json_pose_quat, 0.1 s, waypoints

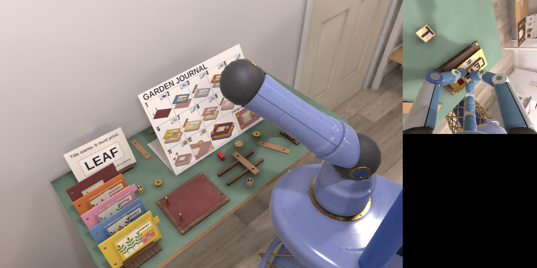R 281 -265 56, -29 -52 -80, -90 -14 41, 13, tips 0 -17 145, 6 4 142, -16 10 146. Base. Camera 44 602 908, 43 -55 -72, -83 -55 -8
{"arm": {"position": [0.281, -0.265, 0.056], "rotation": [0.310, 0.754, -0.578, 0.045], "gripper": 0.013, "thumb": [0.000, -0.017, 0.145], "index": [0.006, 0.004, 0.142], "middle": [-0.016, 0.010, 0.146]}, "base": [0.000, 0.000, 0.000]}

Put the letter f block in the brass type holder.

{"arm": {"position": [0.279, -0.266, 0.052], "rotation": [0.298, 0.747, -0.589, 0.082], "gripper": 0.000, "thumb": [0.001, -0.010, 0.142], "index": [0.006, 0.003, 0.141], "middle": [-0.010, -0.001, 0.142]}}
